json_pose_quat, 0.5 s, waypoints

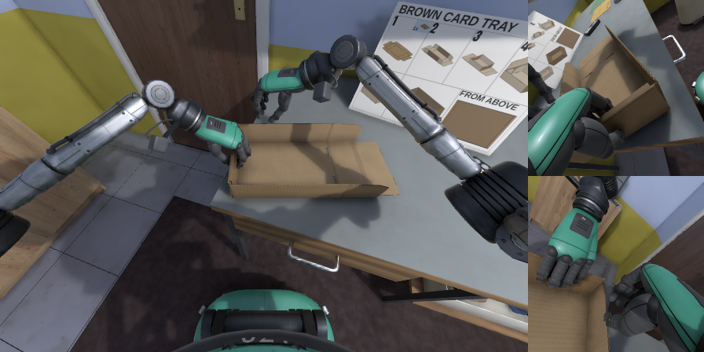R 578 -4 893, 8 24 -97, 32 91 26, 16, tips 15 30 125, 21 61 126, 4 61 126, -13 62 122, -27 63 109. L 480 81 817, 1 -7 -100, 1 100 -7, 3, tips 16 -41 121, 22 -59 124, 4 -59 123, -12 -60 121, -28 -61 110. Base. Head 0 44. Camera 167 0 1217, 56 0 -83, 0 -100 0
{"right": {"position": [0.578, -0.004, 0.893], "rotation": [0.021, 0.165, 0.978, 0.128], "gripper": 0.016, "thumb": [0.015, 0.030, 0.125], "index": [0.021, 0.061, 0.126], "middle": [0.004, 0.061, 0.126], "ring": [-0.013, 0.062, 0.122], "little": [-0.027, 0.063, 0.109]}, "left": {"position": [0.480, 0.081, 0.817], "rotation": [0.004, 0.005, 0.999, -0.034], "gripper": 0.003, "thumb": [0.016, -0.041, 0.121], "index": [0.022, -0.059, 0.124], "middle": [0.004, -0.059, 0.123], "ring": [-0.012, -0.060, 0.121], "little": [-0.028, -0.061, 0.110]}, "base": [0.000, 0.000, 0.000], "head": [0.001, 0.767]}

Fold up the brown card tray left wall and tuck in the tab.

{"right": {"position": [0.577, 0.050, 0.888], "rotation": [0.005, 0.022, 0.993, 0.116], "gripper": 0.000, "thumb": [0.016, 0.047, 0.120], "index": [0.021, 0.049, 0.124], "middle": [0.004, 0.052, 0.124], "ring": [-0.013, 0.052, 0.122], "little": [-0.027, 0.054, 0.109]}, "left": {"position": [0.480, 0.081, 0.814], "rotation": [0.003, 0.004, 0.999, -0.034], "gripper": 0.000, "thumb": [0.019, -0.066, 0.108], "index": [0.021, -0.044, 0.118], "middle": [0.005, -0.051, 0.119], "ring": [-0.012, -0.056, 0.120], "little": [-0.028, -0.061, 0.109]}}
